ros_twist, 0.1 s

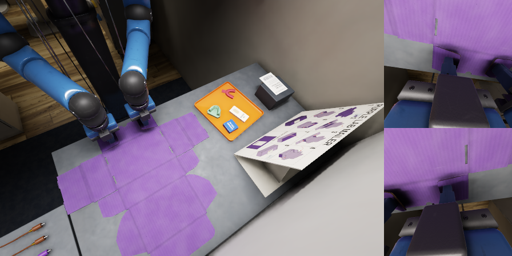R 386 -83 22, 0 0 -100, 1 -100 0, 0. L 385 61 37, 0 0 -100, 1 -100 0, 0. Base. Camera 764 -6 678, -36 30 -88, 52 85 8

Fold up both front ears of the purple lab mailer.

right_twist: {linear: {x: 0.000, y: 0.000, z: 0.000}, angular: {x: 0.00, y: 0.00, z: 0.00}}
right_gripper: {position: 0.000}
left_twist: {linear: {x: 0.002, y: -0.014, z: -0.072}, angular: {x: 0.00, y: 0.00, z: 0.00}}
left_gripper: {position: 0.000}
cmd_vel: {linear: {x: 0.000, y: 0.000}, angular: {z: 0.00}}
